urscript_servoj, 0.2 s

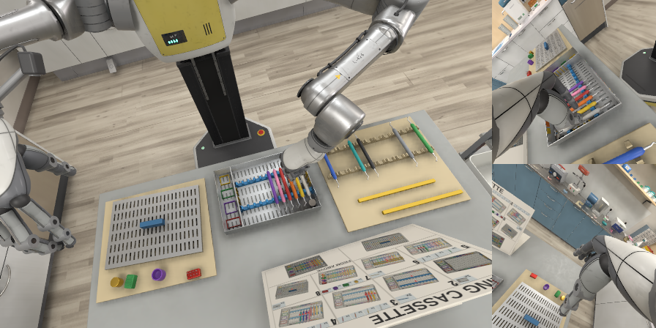R joints 92 64 -59 88 -103 84 -136, 680 -207 395, 0 0 -100, 100 0 0, 104, tips 9 -10 133, 25 112 135, 7 113 135, -11 113 131. L joints 56 64 -61 114 94 -61 -34, 564 212 62, 0 14 -99, -1 99 14, 3, tips 16 -36 134, 17 -64 135, 6 -47 80, -11 -43 71. Torso joints 752. Base. Camera 882 85 721, -50 -2 -87, 21 97 -15
servoj([1.6065, 1.1199, -1.0214, 1.5274, -1.7906, 1.4733, -2.3813]) # right
rq_move(0) # right
set_thumb([0.009, -0.010, 0.133]) # right
set_index([0.025, 0.112, 0.135]) # right
set_middle([0.007, 0.113, 0.135]) # right
set_ring([-0.011, 0.113, 0.131]) # right
servoj([0.9790, 1.1204, -1.0730, 1.9961, 1.6443, -1.0670, -0.5880]) # left
rq_move(247) # left
set_thumb([0.016, -0.036, 0.134]) # left
set_index([0.017, -0.064, 0.135]) # left
set_middle([0.006, -0.047, 0.080]) # left
set_ring([-0.011, -0.043, 0.071]) # left
set_torso([0.752])
set_base([0.000, 0.000, 0.0000])

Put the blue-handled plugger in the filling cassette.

servoj([0.9095, 1.2212, -1.0229, 1.9715, 1.7506, -1.0570, -0.7513]) # left
rq_move(250) # left
set_thumb([0.016, -0.038, 0.133]) # left
set_index([0.017, -0.062, 0.135]) # left
set_middle([0.006, -0.047, 0.079]) # left
set_base([0.000, 0.000, -0.0002])
